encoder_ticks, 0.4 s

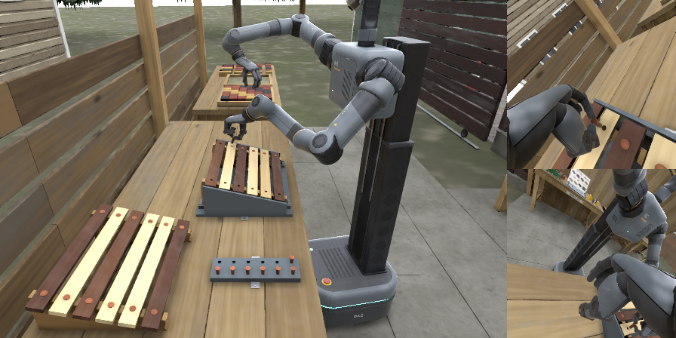R joints 101 98 -103 98 139 -104 -124, 418 -419 291, 0 1 -100, -77 64 1, 43, tips 17 17 124, 26 77 125, 6 76 125, -15 77 121. L joints 42 22 -62 102 11 -62 40, 556 -112 137, 24 -5 -97, -75 63 -21, 1, tips 17 -32 108, 25 -56 109, 6 -44 68, -13 -41 61. Torso joints 707. Base. Camera 692 1239 702, -15 -87 -47, -99 17 -1
3193,3164,876,3157,3626,864,640,43,17,17,124,26,77,125,6,76,125,-15,77,121,2520,2297,1346,3212,2178,1344,2508,1,17,-32,108,25,-56,109,6,-44,68,-13,-41,61,707,0,0,2048

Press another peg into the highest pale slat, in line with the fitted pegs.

3193,3164,876,3157,3626,864,640,43,17,17,124,26,77,125,6,76,124,-15,76,121,2517,2297,1345,3211,2174,1347,2509,0,18,-35,106,25,-53,107,6,-44,68,-13,-41,61,707,0,0,2048
